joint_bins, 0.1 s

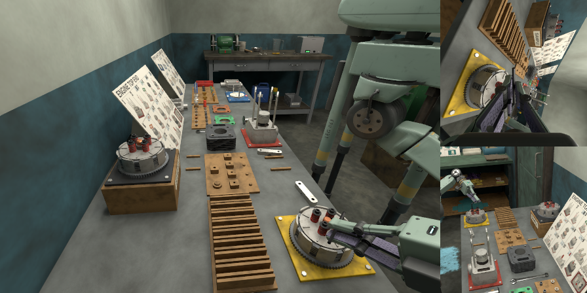R joints -86 68 69 107 -136 -96 -31, 584 78 123, -11 -88 -47, 4 -47 88, 4. Torso joints 595. Base. Camera 903 116 431, -58 -64 -51, -75 67 1

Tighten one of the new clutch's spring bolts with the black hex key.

133 129 127 124 127 123 132 0 128 128 128 128
